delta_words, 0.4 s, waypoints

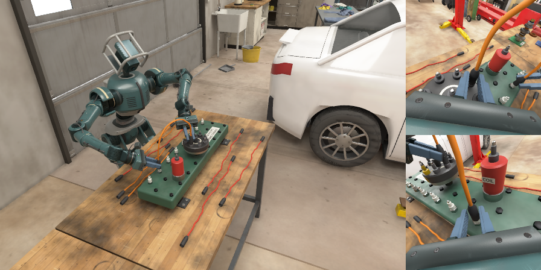R -237 854 1120, 84 49 23, 26 0 -97, 24. L -79 785 1236, 23 50 -84, -96 -1 -27, 19. Base. Camera 990, -1 53 85, 100 2 0

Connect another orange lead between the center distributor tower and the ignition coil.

R up 1 near 1 tipaway 0 open 9 L right 1 down 4 near 2 tipaway 1 open 9 B500500500
